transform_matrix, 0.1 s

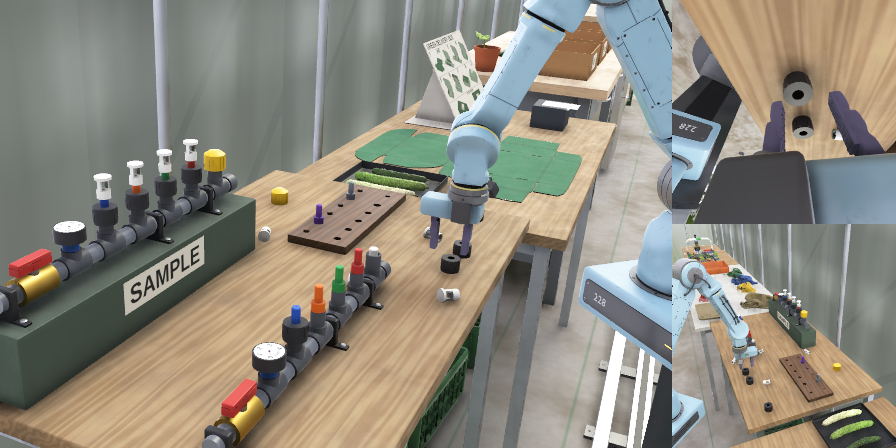R 409 -164 49, 0 0 -100, 71 -70 0, 45. Base. Camera 1078 882 571, -35 -86 -37, -93 36 5
matrix: 0.703 0.711 -0.001 0.409 0.711 -0.703 0.000 -0.164 -0.001 0.000 -1.000 0.049; gripper: 0.045
base: 0.000 0.000 0.000

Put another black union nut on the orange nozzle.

matrix: 0.704 0.710 -0.001 0.409 0.710 -0.704 -0.001 -0.162 -0.001 -0.001 -1.000 0.046
